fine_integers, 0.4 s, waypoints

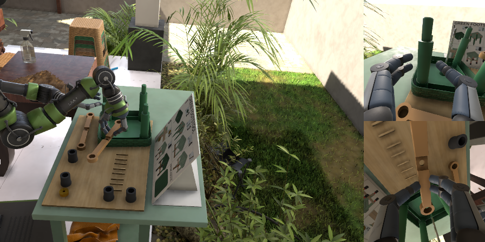R 508 -74 140, -17 7 -98, -89 42 18, 15, tips 0 -15 143, 12 17 146, -12 17 146. L 444 188 125, 100 7 -1, 7 -100 -1, 47, tips 0 32 145, 12 -31 147, -12 -31 147. Base. Camera 512 -1179 950, 20 81 -56, 98 -17 10
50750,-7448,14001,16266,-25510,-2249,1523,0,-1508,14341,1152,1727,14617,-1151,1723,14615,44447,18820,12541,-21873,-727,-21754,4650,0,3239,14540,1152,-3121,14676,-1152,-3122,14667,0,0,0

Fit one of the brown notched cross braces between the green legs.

57925,6234,22689,13044,-28029,-934,55,0,1042,12980,1152,-627,13566,-1152,-633,13565,44403,18821,12554,-21870,-721,-21762,4659,0,3280,14542,1152,-3133,14669,-1152,-3112,14660,-7,11,3
